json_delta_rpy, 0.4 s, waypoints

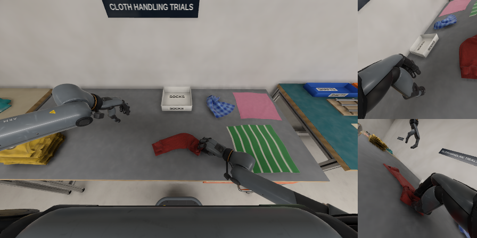R 409 -126 827, 37 43 -82, 53 63 57, 8, tips 17 31 124, 24 55 125, 6 57 125, -13 57 121. L 494 275 1009, 1 0 -100, -89 45 -1, 36, tips 17 -21 123, 26 -73 125, 6 -73 125, -15 -73 121. Base. Head 0 52. Camera 125 0 1456, 62 0 -79, 0 -100 0

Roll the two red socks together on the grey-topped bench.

{"right": {"position": {"x": 2.9, "y": 4.1, "z": -3.4}, "grip": 0.00, "thumb": {"thumb_x": -0.2, "thumb_y": 5.8, "thumb_z": -0.4}, "index": {"index_x": -1.0, "index_y": -7.0, "index_z": -0.9}, "middle": {"middle_x": 0.0, "middle_y": -8.4, "middle_z": -0.6}, "ring": {"ring_x": 0.3, "ring_y": -8.0, "ring_z": 0.1}}, "left": {"position": {"x": 0.3, "y": -0.2, "z": -0.2}, "thumb": {"thumb_x": -0.1, "thumb_y": -0.1, "thumb_z": 0.0}, "index": {"index_x": 0.1, "index_y": 0.1, "index_z": 0.0}, "middle": {"middle_x": 0.0, "middle_y": 0.1, "middle_z": 0.0}, "ring": {"ring_x": -0.5, "ring_y": -0.2, "ring_z": 0.0}}, "head": {"pan": 0.1, "tilt": 0.0}}
